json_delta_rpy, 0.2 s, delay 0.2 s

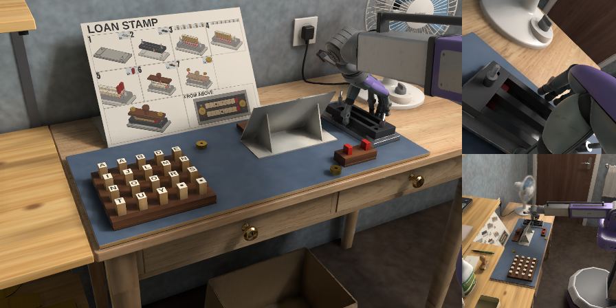R 737 -119 44, 2 4 -100, 13 -99 -3, 81, tips 14 -1 122, 21 95 122, 4 95 123, -13 95 120, -28 95 101. Base. Camera -160 612 566, 80 -33 -50, -38 -93 1

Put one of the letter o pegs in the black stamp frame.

{"arm": {"position": {"x": 0.8, "y": 0.4, "z": 7.1}, "grip": 0.86}}
